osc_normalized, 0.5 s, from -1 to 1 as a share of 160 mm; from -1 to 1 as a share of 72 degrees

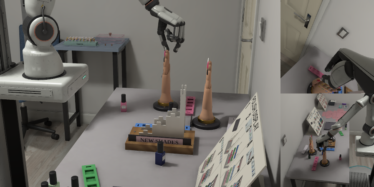R 535 275 252, 0 0 -100, 100 0 0, 5, tips 21 48 177, 22 85 178, 9 62 105, -14 57 94, -30 56 84. Base. Camera 693 -1384 627, -17 93 -33, 98 17 -1

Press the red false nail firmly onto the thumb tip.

[0.000, -0.002, -0.049, 0.000, 0.000, 0.000, 0.93, 0.000, 0.000, 0.000, 0.000, 0.000, 0.000, 0.000, 0.000, 0.000, 0.000, 0.000, 0.000, 0.000, 0.000, 0.000, 0.000, 0.000, 0.000]
